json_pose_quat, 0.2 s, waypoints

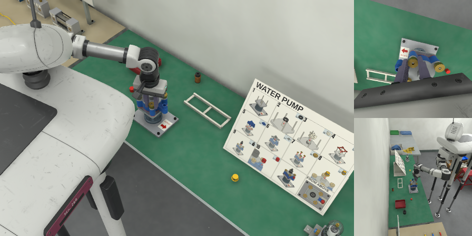R 581 -6 144, 0 1 -100, -23 97 1, 23. Base. Camera -206 -543 1250, 55 30 -78, 47 -88 -1
{"arm": {"position": [0.581, -0.006, 0.144], "rotation": [0.001, 0.116, -0.993, -0.004], "gripper": 0.023}, "base": [0.000, 0.000, 0.000]}

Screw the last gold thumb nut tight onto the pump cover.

{"arm": {"position": [0.581, -0.007, 0.144], "rotation": [0.004, -0.149, -0.989, -0.003], "gripper": 0.017}}
